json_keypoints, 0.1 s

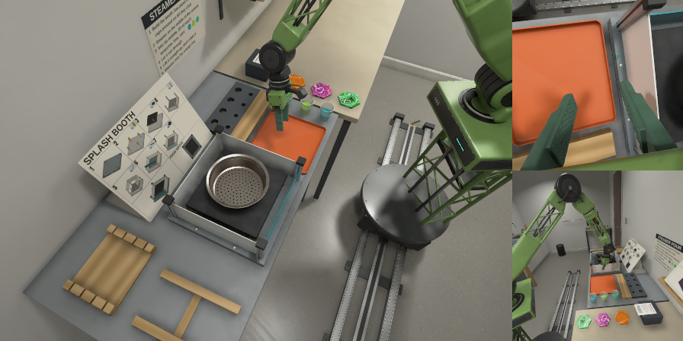R 773 27 163, -12 32 -94, 40 88 25, 54. Base. Camera 916 703 938, -4 -53 -84, -100 5 2
{"arm": {"points": [787.5, -11.3, 275.2, 758.1, -5.3, 153.3, 787.6, 59.9, 171.8]}, "base": [0.0, 0.0, 0.000]}

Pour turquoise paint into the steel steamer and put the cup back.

{"arm": {"points": [751.0, -52.8, 269.4, 707.7, -49.5, 151.4, 740.0, 17.0, 165.4]}}
